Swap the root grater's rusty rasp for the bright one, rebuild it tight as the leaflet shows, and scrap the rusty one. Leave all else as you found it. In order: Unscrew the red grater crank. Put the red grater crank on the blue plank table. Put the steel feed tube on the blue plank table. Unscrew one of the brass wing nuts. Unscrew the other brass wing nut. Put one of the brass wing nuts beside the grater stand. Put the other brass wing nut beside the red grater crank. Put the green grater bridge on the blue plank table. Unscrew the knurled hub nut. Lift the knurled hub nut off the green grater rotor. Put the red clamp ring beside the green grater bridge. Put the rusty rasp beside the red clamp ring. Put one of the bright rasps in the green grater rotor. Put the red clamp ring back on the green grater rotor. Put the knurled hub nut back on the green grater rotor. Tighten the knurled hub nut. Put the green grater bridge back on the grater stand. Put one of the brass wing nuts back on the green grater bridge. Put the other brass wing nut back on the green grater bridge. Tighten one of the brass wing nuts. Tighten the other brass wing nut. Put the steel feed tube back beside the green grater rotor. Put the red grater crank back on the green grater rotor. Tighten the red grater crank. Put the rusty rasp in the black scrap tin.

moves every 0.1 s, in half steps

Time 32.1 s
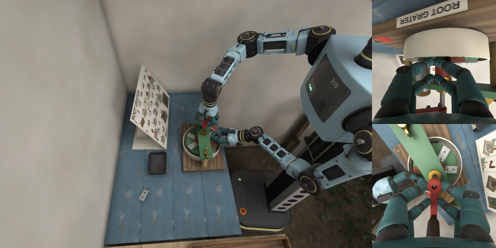C552 R525691404500600500408500539020t519483630i519519631m481513629r481486629e571623463 L539721401416547526471500404000t518507630i519492630m481492630r481508630e618671322

R482494500500374500500e489482488 Lt500503501i500498501m500498501r500502501
R480494496500368500500e488488483
R481494492500366500500e491486485 Lt500503502
R487482494500390500500 Lt501503502i500497501
R496462505500432500500 Lt501503501
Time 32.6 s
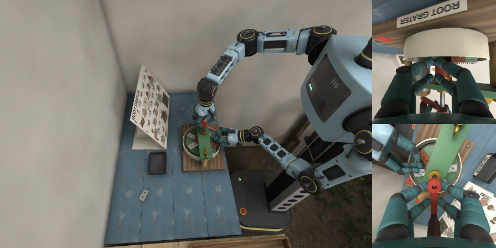C552 R520690404500600500414500448020t519483630i519519631m481514630r481487629e569620460 L539721401416547525471500404001t518509631i519492631m481491631r481509631e618671322

R505456532 Li500497501
R514470568500496500500
R520498602500504500500
R527520622500506500500
R527534631500506500500e561498586
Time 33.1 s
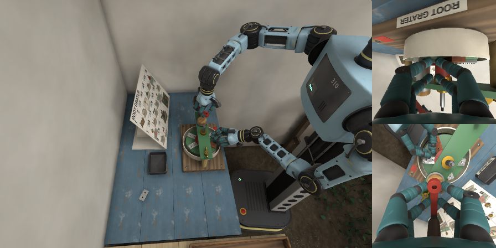C552 R523686419500600500420500440020t519483630i519519631m481514630r481487629e575617473 L539721401416547526471500404003t519510631i519490631m481491631r481509631e618671322

R529540635
R528542634501504498500
R528542634501506498500
R528542634
R528544634503506500500
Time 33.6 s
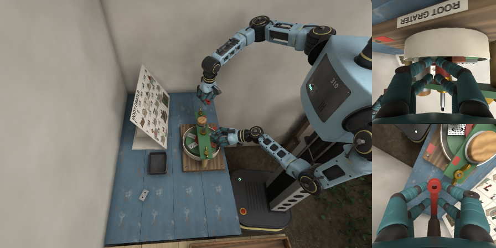C552 R529695448500600499418500443020t519483630i519519631m481514630r481487629e589617488 L539721401416547526471500404004t519510631i519490631m481491631r481509631e618671322

R525552624
R524564610502504501500e536504522
R520580589
R515592567502502501500i500477489 Lt500501501
R511600540 Li500500501
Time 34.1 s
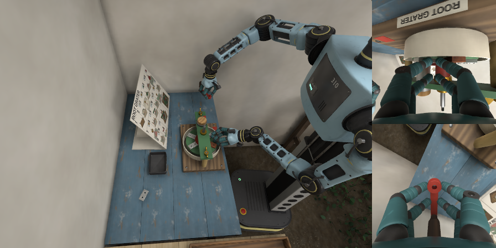C552 R533711471501600499417500445020t519483630i519519631m481514630r481487629e597620493 L539721401416547526471500404004t519510631i519490631m481491631r481509631e618671322

R506604518 Li500501500
R503606505502502501500
R503606500
R503594497
R502574494
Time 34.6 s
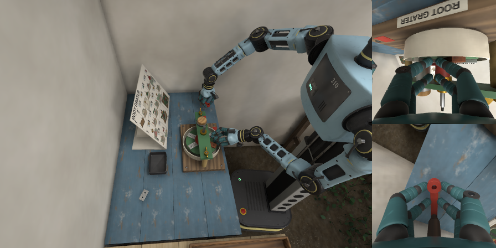C552 R534734475501600500416501445020t519482630i519519630m481514630r481487629e593631485 L539721401416548526471500404004t518510632i519490632m481491631r481509631e618671322

R502548494t500507498i500488496m500493497r500508497
Rt500501500i500501500m500501500r500501500 Lt500501500
Rt500498500i500502500m500502500r500498500
Rt500496500i500504500m500503500r500496500 Li500501499
R500498497t500490500i500508500m500512500r500488500
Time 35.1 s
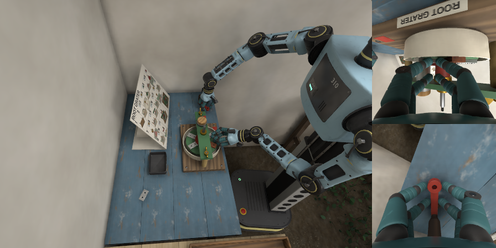C552 R534740474500600500416500445026t519480630i519522631m481516630r481485630e591635482 L539721401416547526471500404004t518510631i519490631m481491631r481509631e618671322

Rt500490501i500509500m500512501r500487501 Lt501500500
Rt500494501i500505500
hold
Rr500497501
hold
Rm500501500
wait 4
R501500498
hold
hold
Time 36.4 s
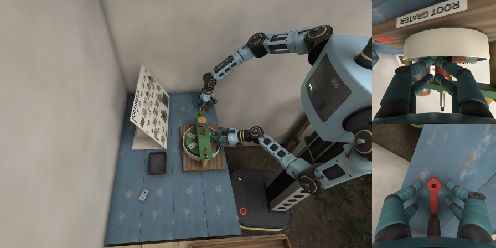C552 R534740474500600500416500445042t519471631i519529631m481529631r481471631e591635481 L539721401416547525471500404003t519510631i519491631m481491631r481509631e618671322

hold
R500472497 L503486497
R500442497e507462529 L508472496
R501416498 L522464492t500500499
R503406497 L534460489t499500500
R504402495 L530450488500500500500
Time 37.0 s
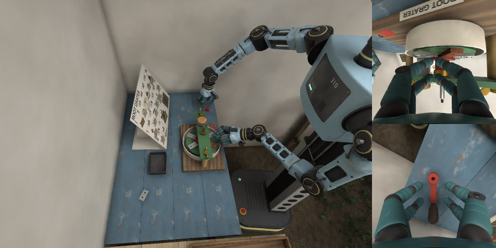C552 R533729474500600500416500445041t519471631i519529631m481529631r481471631e594628488 L541716400416548526471500404003t519510631i519491631m481491631r481509631e621671319

R501398493 L514436489500502497500
R499396489498502499500 L495422483498510490500
R497394485 L482414475492522481500t500506500i500493501m500494500r500506500
R496394476500506497500 L469418456484542466500t500510500i500489501m500489500r500511500e423488424
R495392465501508498500t500494500i500506500m500506500r500494500 L460432442474562453500i500490500
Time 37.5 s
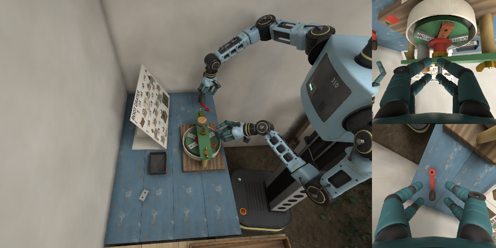C552 R533706472500600500416500446041t519471631i519529631m481529631r481471631e599618494 L541701396425558532461500408013t518515631i519486631m481486631r481514631e619671310

R489394447501514498500t500490500i500510500m500510500r500490500 L454452429463578444500m500494500
R484402428500518500500t500491500e477470494 L448470424453588441500
R480426401498524499500m500506500 L447482423445590444500
R478452379498530499500 L445486424440588451500
R473478362498534499500 L452488430438582462500
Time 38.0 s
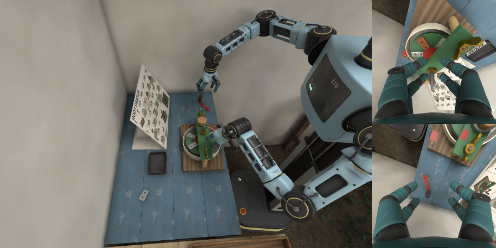C552 R529688455500600500409500459061t519461631i519538631m481538631r481462631e594613492 L531696380477591535415498448024t518520631i519480631m481480631r481520631e586658298

R473490356498536499500 L457490436439576471500
R474498358500536500500 L463496444444564480500
R478502363500534500500 L471500453453552488500
R479510377499530502500e438514424 L481500469469534493500
R484520396499526502500
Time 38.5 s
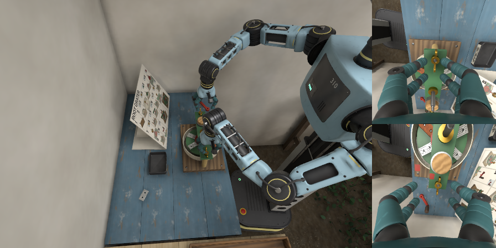C552 R523688426501600501401501485061t519461631i519539631m481539631r481461631e578618477 L524696369501600502400501492024t518520631i519480631m481480631r481520631e570646306

R488534426499520502500 L499498494
R492542452499512502500 L503498497499500502500
R496534476499506502500
hold
hold
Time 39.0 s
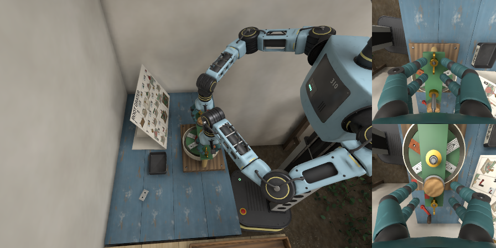C552 R521695415501600500400501494061t519461631i519539631m481539631r481461631e573621468 L524695368501600500400501494024t518520631i519480631m481480631r481520631e569645306

hold
R503498500
R503502500
R503520500
R504542501
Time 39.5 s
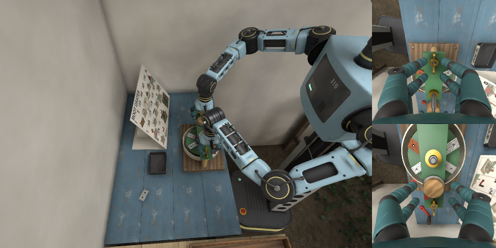C552 R521697415500600500400500494061t519461631i519539631m481539631r481461631e573622468 L524695368501600500400501494024t518520631i519480631m481480631r481520631e569645306

R504552501
R503546500
R503528500
hold
R503502500
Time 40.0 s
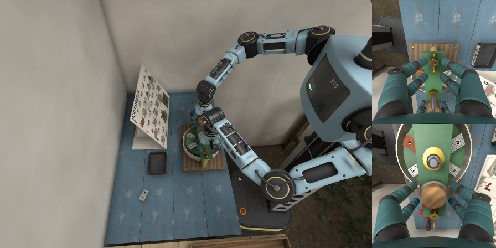C552 R521704415500600500400500494061t519461631i519539631m481539631r481461631e573626466 L524695368501600500400501494024t518520631i519480631m481480631r481520631e569645306

R503500500t500506500i500494500m500494500r500506500
Rt500512500i500488500m500488500r500512500
Rt500512500i500488500m500488500r500512500
Ri500492500m500492500r500508500
Rt500507498i500489498m500490498r500510498
Rt500516495i500475492m500475492r500525492
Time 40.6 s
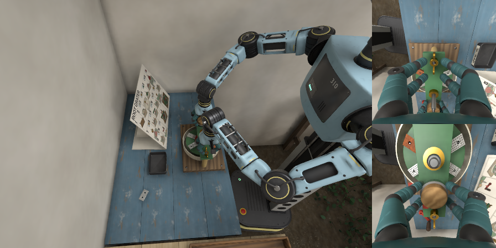C552 R521704415500600500400500494041t519472631i519529631m481529631r481471631e573626466 L524695368501600500400501494024t518520631i519480631m481480631r481520631e569645306

Rt500525490i500462483m500462483r500537483
Rt500519493i500470488m500470488r500529488
Rt499515495i500474491m500474491r500525491
hold
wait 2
R503466500
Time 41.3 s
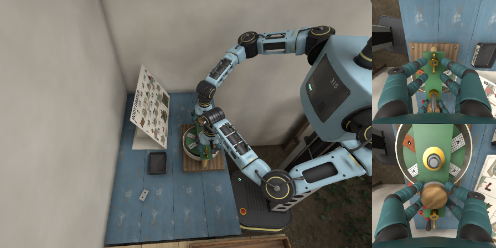C552 R521705415500600500400500494037t519474630i519527631m481527631r481474631e573626466 L524695368501600500400501494024t518520631i519480631m481480631r481520631e569645306

R503434500
R501402498e496454520
R502386501t500518494i500470488m500470488r500528489
R501380508500496500500t500520493i500467485m500467485r500532486
R498386524500488500500t499523492i500463483m500463483r500535484
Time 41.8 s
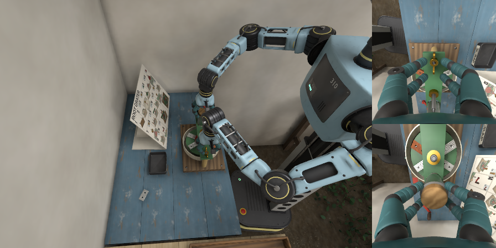C552 R521686416500600500400499494037t520474630i519527630m481527631r481474631e573617471 L524695368501600500400501494024t518520631i519480631m481480631r481520631e569645306

R495416560501472498500m500464483
R490450598501456498500
R487482626501444498500t499522492
R485506635500440500500e544492551
R486532625502444501500e534500538 Le502504507
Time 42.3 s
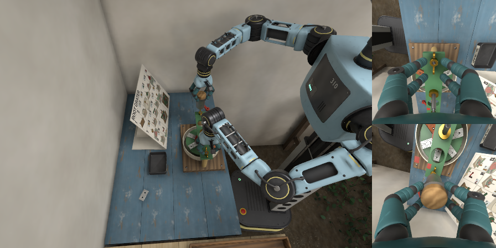C552 R518676436500600500407500463036t519474630i519527630m481526631r481474631e580612481 L524695368501600500400501494024t518520631i519480631m481480631r481520631e569645306

R490556608502450501500e527512524
R492580579502462501500e514524509
R494592555502472501500e505534497
R499602530e494536485
R501604514502492501500
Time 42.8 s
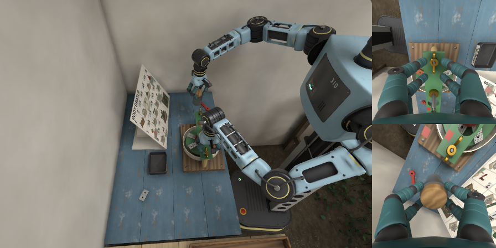C552 R516693453500600500421500439036t519474630i519527630m481526631r481474631e584617484 L524695368501600500400501494024t518520631i519480631m481480631r481520631e569646307

R503604503
R504604498
R504604495
R503600497
R502582494
